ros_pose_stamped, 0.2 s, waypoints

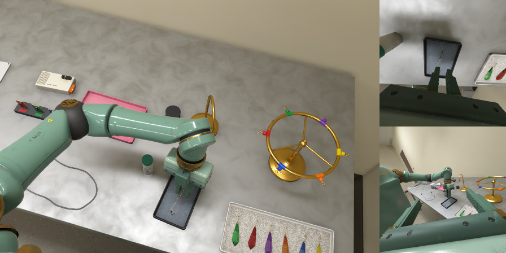R 468 -202 292, 1 100 -7, 100 -1 -7, 110. L 467 166 67, -20 -17 -96, 49 -87 5, 16. Camera 261 -53 897, 34 38 -86, 82 -57 7
right_pose: {position: {x: 0.4679, y: -0.2019, z: 0.2925}, orientation: {x: -0.536, y: -0.497, z: -0.468, w: 0.496}}
right_gripper: {position: 0.1100}
left_pose: {position: {x: 0.4674, y: 0.1660, z: 0.0669}, orientation: {x: 0.959, y: 0.249, z: -0.122, w: 0.057}}
left_gripper: {position: 0.0160}

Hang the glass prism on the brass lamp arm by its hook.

right_pose: {position: {x: 0.4676, y: -0.2024, z: 0.2927}, orientation: {x: -0.536, y: -0.497, z: -0.469, w: 0.496}}
left_pose: {position: {x: 0.4658, y: 0.1670, z: 0.0529}, orientation: {x: 0.947, y: 0.273, z: -0.164, w: 0.047}}
